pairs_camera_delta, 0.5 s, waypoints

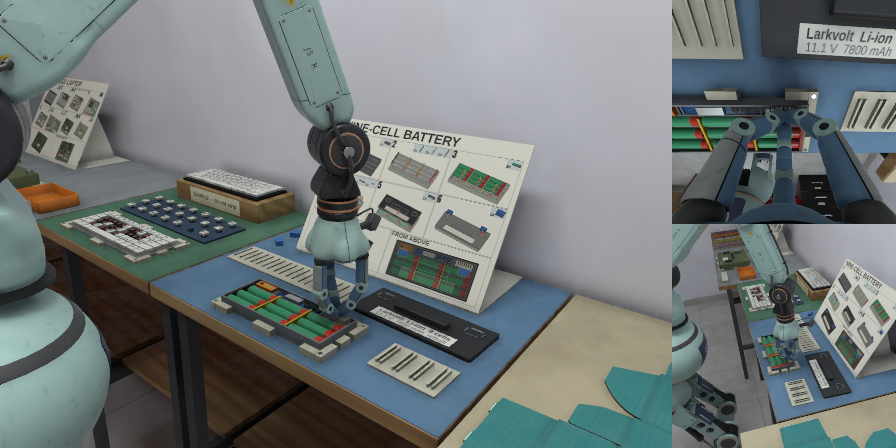R 1 127 823, -1 94 34, 35 32 -88, 0, tips 0 -6 148, 6 5 148, -8 5 148. Base. Camera 442, 2 -94 -34

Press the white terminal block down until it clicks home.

position x=+0 y=+6 z=+2 rotation rx=-0.1 ry=+0.2 rz=+0.3 grip=+44 thumb thumb_x=+0 thumb_y=+30 thumb_z=-21 index index_x=-35 index_y=-21 index_z=-33 middle middle_x=+34 middle_y=-20 middle_z=-32
